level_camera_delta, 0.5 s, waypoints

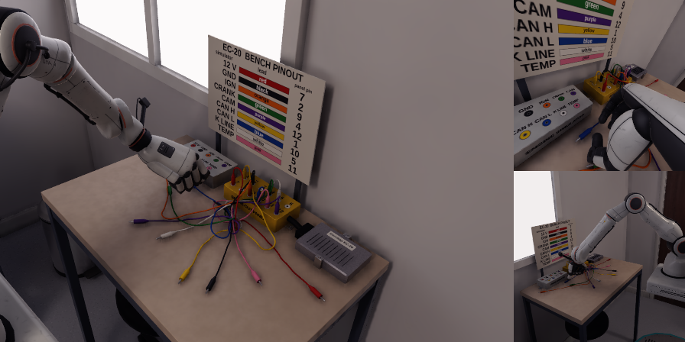R -158 739 1005, 13 93 35, 95 -2 -31, 11, tips 24 43 154, 25 90 157, 8 61 105, -14 57 94, -31 56 84. Base. Camera 778, 4 57 82, 100 -6 0

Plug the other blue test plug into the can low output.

R504539527521470489500t500500501i500500500m500500500r500500499l500500500 B500500500
